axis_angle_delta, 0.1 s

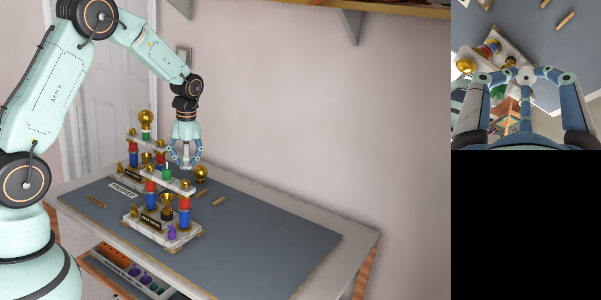R 463 -50 213, 1 0 -100, 25 -97 0, 32, tips 0 -24 146, 21 12 147, -21 12 146. Base. Camera -352 -782 754, 74 53 -41, 60 -80 6

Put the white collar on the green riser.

position: -2.6 0.6 4.1; rotation: 0.07 1.00 0.06 0.4; gripper: 1.7; thumb: 0.0 0.4 -0.1; index: -0.6 -0.3 -0.2; middle: 0.5 -0.3 -0.2
base: 0.0 0.0 0.0
